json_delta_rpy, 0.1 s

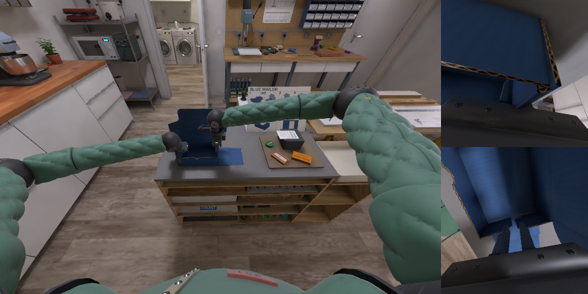R 729 1 834, 9 0 -100, 100 -1 9, 21. L 761 218 781, 51 0 -86, 1 100 0, 9. Base. Camera 137 -1 1431, 71 -2 -71, -3 -100 0

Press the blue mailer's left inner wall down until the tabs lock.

{"left": {"position": {"x": -0.5, "y": 0.0, "z": 2.3}, "grip": 0.06}}
